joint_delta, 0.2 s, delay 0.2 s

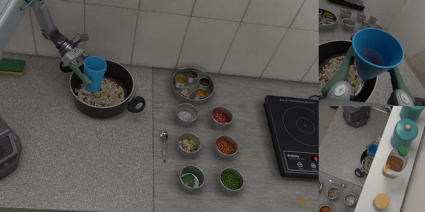R joints -18 55 110 -77 69 -25, 416 -70 189, 19 -90 -39, -95 -26 14, 76. Camera -144 -715 1156, 52 33 -79, 69 -71 16

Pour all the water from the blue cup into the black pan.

R518501441531512262493
